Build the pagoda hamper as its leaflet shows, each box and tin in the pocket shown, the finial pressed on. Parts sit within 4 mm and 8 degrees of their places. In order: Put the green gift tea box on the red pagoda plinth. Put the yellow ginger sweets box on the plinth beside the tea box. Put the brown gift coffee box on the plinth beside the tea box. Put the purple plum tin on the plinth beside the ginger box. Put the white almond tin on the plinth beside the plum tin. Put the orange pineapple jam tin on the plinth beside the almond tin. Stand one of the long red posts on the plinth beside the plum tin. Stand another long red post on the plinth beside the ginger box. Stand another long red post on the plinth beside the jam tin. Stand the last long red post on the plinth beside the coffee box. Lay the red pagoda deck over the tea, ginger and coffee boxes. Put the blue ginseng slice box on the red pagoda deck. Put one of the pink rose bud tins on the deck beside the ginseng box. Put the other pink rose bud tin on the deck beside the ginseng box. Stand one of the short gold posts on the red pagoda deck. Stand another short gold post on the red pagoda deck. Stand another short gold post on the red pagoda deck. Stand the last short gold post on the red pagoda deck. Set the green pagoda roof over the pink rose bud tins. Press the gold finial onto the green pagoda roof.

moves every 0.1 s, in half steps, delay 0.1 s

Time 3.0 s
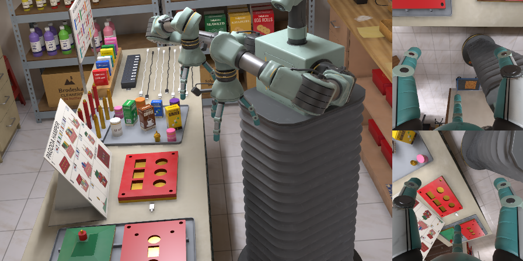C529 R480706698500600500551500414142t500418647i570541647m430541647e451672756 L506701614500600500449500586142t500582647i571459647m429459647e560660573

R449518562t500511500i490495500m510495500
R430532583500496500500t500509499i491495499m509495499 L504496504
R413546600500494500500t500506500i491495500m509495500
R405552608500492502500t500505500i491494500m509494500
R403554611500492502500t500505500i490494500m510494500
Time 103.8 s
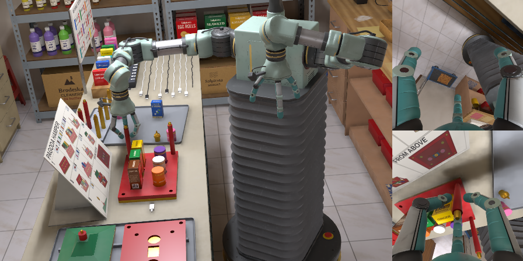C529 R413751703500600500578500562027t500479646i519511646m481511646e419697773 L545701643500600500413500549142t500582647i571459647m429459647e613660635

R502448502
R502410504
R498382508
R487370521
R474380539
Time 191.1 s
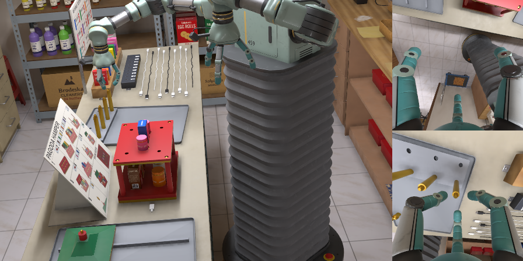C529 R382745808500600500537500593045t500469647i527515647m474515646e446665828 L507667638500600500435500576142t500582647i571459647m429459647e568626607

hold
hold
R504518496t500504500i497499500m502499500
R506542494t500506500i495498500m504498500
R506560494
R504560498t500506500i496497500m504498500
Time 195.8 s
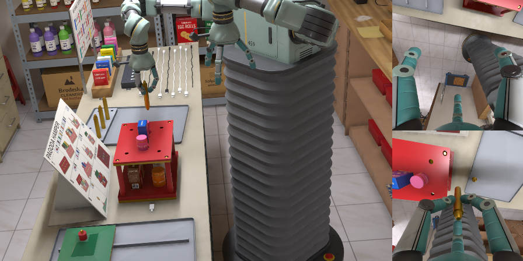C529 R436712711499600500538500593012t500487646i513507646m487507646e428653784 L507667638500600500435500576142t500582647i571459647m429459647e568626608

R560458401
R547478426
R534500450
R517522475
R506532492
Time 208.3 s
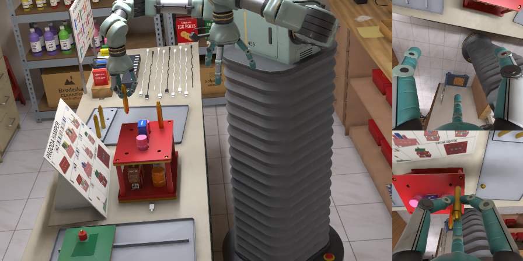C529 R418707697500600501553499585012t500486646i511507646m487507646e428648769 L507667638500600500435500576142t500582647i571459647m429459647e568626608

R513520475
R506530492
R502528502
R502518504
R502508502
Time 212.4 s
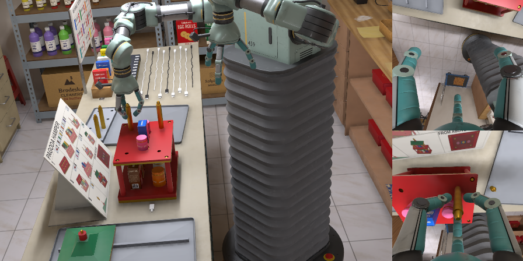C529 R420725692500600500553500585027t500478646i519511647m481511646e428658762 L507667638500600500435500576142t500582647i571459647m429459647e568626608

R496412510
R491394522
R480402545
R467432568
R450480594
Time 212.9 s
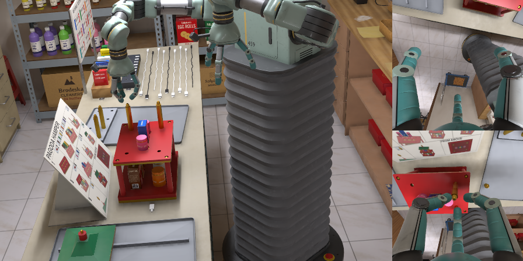C529 R418707696500600500553500585028t500478646i519511647m481511646e428647766 L507667638500600500435500576142t500582647i571459647m429459647e568626608

R439522613
R434552623
R434566625
R434572625
R436572625
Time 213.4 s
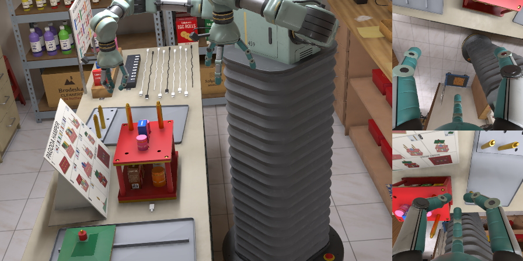C529 R404711720500600500553500585028t500478646i519511647m481511646e429650786 L507667638500600500435500576142t500582647i571459647m429459647e568626608

R436572623
R436570623
R436572623
R436570623
R441566613
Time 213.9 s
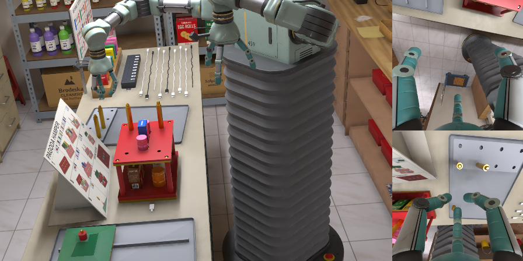C529 R389729748501600500553500585028t500478646i519511647m481511646e432658803 L507667638500600500435500576142t500582647i571459647m429459647e568626608

R448560596
R467554564
R484548535
R497530512
R502512502
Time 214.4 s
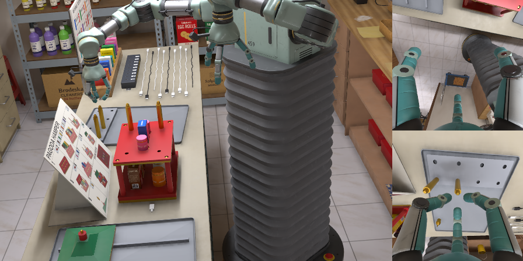C529 R378743768501600500553499585028t500478646i519511647m481511646e434665807 L507667638500600500435500576142t500582647i571459647m429459647e568626608

hold
hold
hold
hold
hold
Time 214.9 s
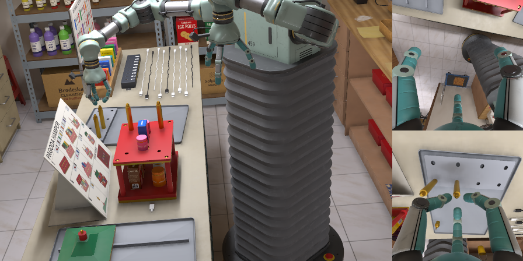C529 R378745768500600500553500585028t500478646i519511647m481511646e434666807 L507667638500600500435500576142t500582647i571459647m429459647e568626608

R504496498
hold
hold
hold
R506518496
R506542494
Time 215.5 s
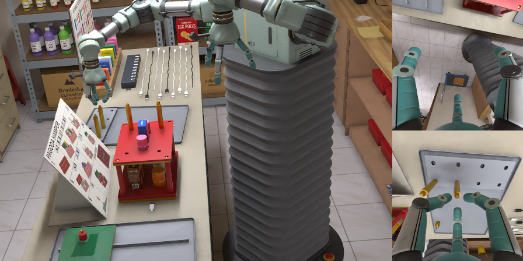C529 R378745768500600500553500585028t500478646i519511647m481511646e434666807 L507667638500600500435500576142t500582647i571459647m429459647e568626608

R506560496
R502560498
R502550500
R504536500
R506518500
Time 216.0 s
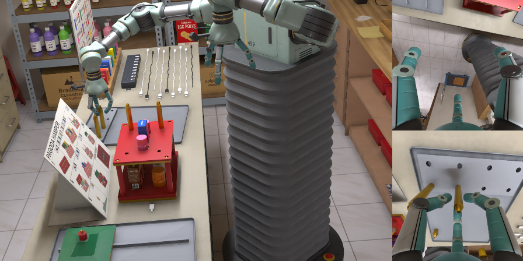C529 R378758767500600501553499585028t500478646i519511647m481511646e433672803 L507667638500600500435500576142t500582647i571459647m429459647e568626608

hold
hold
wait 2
Rt500504500i496498500m504498500
hold
Rt500504500i496498500
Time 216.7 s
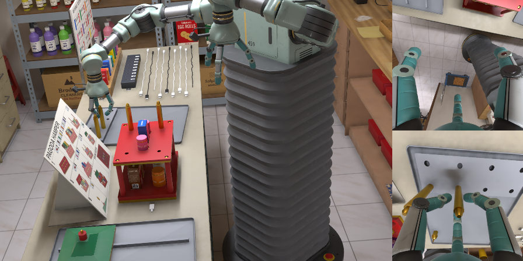C529 R378760767500600500553500585026t500479646i518511647m482510646e433673803 L507667638500600500435500576142t500582647i571459647m429459647e568626608

Rt500504500i496497500m504498500
Rt500504500i496497500m504498500
Rt500504500i495497500
Rt500502499i496498498m503499499
Rt500507496i489494494m510494495
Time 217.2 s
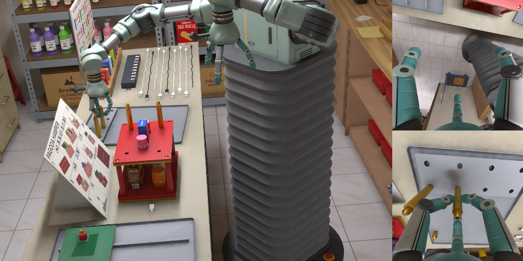C529 R378760767500600500553500585015t500485647i514508647m486508647e433673803 L507667638500600500435500576142t500582647i571459647m429459647e568626608

Rt500513493i483490489m516490490
Rt500514492i482489488m518489488
R502486500t500514493m518490489
R502468500
R508442494
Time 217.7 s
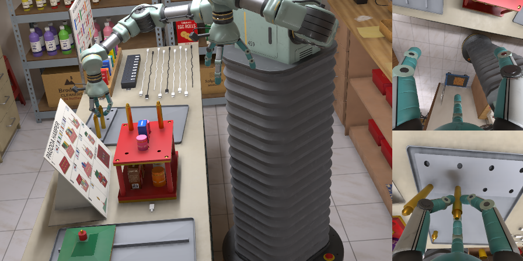C529 R378760767500600500553500585012t500486646i512507646m487507646e433673803 L507667638500600500435500576142t500582647i571459647m429459647e568626608

R517418485m517490489
R536408460
R559412431
R580424404e493464488
R589430390e489466474
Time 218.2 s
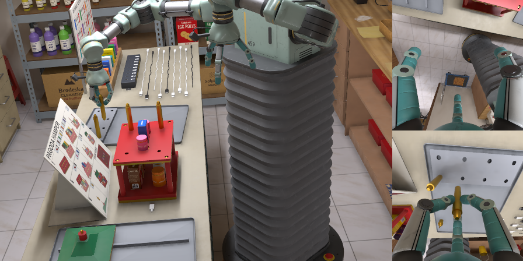C529 R383744761500600500553500585012t500486646i512507646m488507646e434665807 L507667638500600500435500576142t500582647i571459647m429459647e568626608

R595434386
R595436386
R597436385
R595434386
R595434386
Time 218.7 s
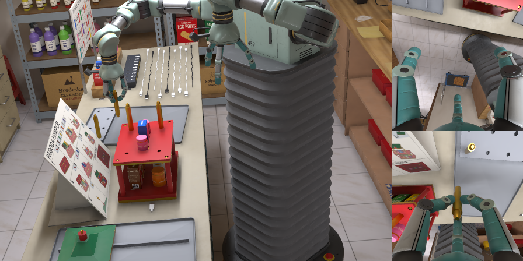C529 R403729735499600500553500585012t500486646i512507646m488507646e431658799 L507667638500600500435500576142t500582647i571459647m429459647e568626608

R595434384
R593434382498500500500
R591436380
R587436380
R582434376
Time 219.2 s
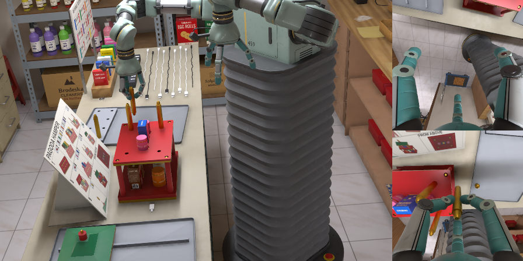C529 R424715709499600500553500585012t500486646i512507646m488507646e428652779 L507667638500600500435500576142t500582647i571459647m429459647e568626608

R576434374
R568434369
R560436367
R550438362
R542454368
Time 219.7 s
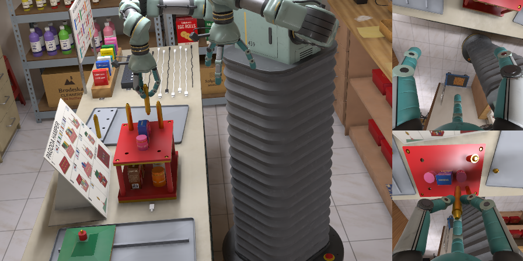C529 R440701679500600500553500585012t500486646i512507646m488507646e432643749 L507667638500600500435500576142t500582647i571459647m429459647e568626608

R535482380
R526522405
R517562435
R508580466
R503574488
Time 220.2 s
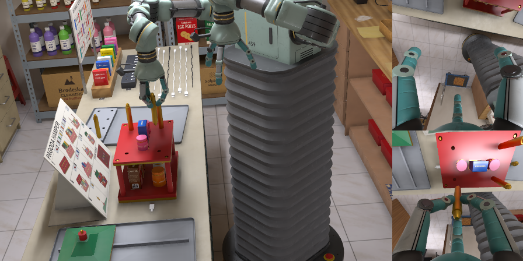C529 R447700653500600500553500585012t500486646i512507646m488507646e443642724 L508667637500600500435500576142t500582647i571459647m429459647e568626608

R500552500
R502532504
R502516504
hold
hold
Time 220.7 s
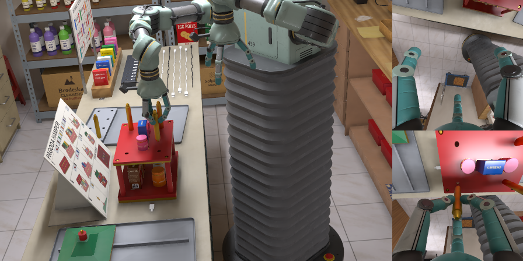C529 R448712651500600500553500585012t500486646i512507646m488507646e443650722 L507667638500600500435500576142t500582647i571459647m429459647e568626608

hold
hold
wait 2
R500498506
R500498508
R498498508
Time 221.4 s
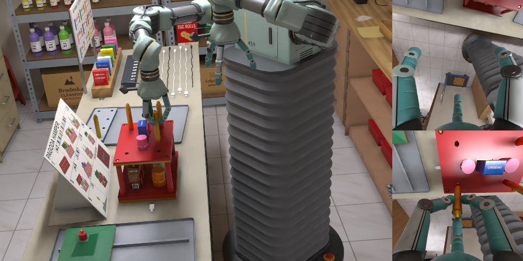C529 R448712651500600500553501585012t500486646i512507646m488507646e443650722 L508667638500600500435500576142t500582647i571459647m429459647e568626608

hold
hold
hold
R502512502
R502528502
R502540502500500498500
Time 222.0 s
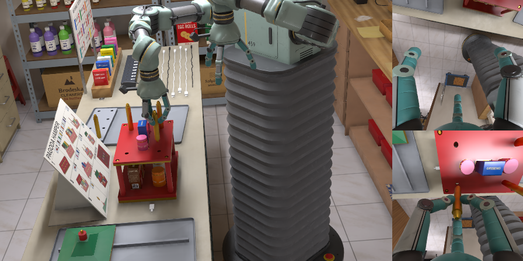C529 R447713652500600500553501585012t500486646i512507646m488507646e443651723 L508667638500600500435500576142t500582647i571459647m429459647e568626608

R502540502
R502534504
R502526504
R502520504
R502518504
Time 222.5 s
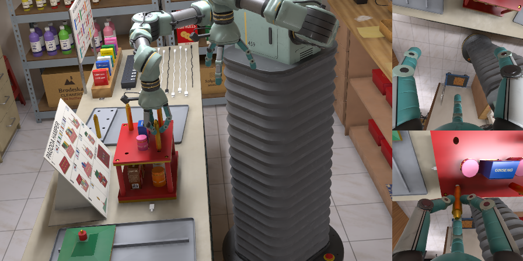C529 R447722652500600500553500585012t500486646i512507646m488507646e442657722 L507667638500600500435500576142t500582647i571459647m429459647e568626608

hold
R500504504
hold
hold
hold
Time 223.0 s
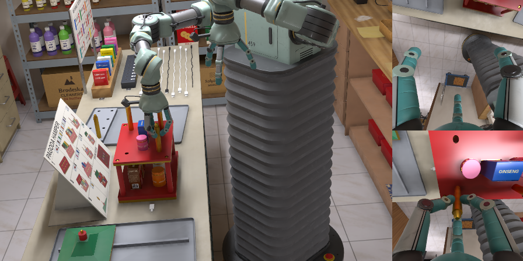C529 R447724652500600500553500585012t500486646i512507646m488507646e442658722 L508667638500600500435500576142t500582647i571459647m429459647e568626608

Rt500510495i487491492m512492492
Rt500503499i496497498m504497498
Rt500499500i501500500m499500500
Rt500498500i502501500m498501500
Rt500497500i502502500m498502500
Rt500496500i503502500m497502500
Rt500496500i505503500m496503500
hold
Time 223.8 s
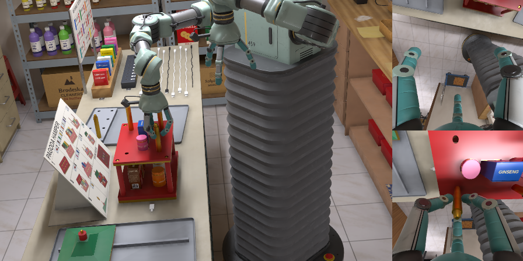C529 R447724652500600500553500585021t500481646i516509647m484509646e442658722 L507667638500600500435500576142t500582647i571459647m429459647e568626608

hold
Rt500499500
R502492502
R502474502
R500448504
R494414510
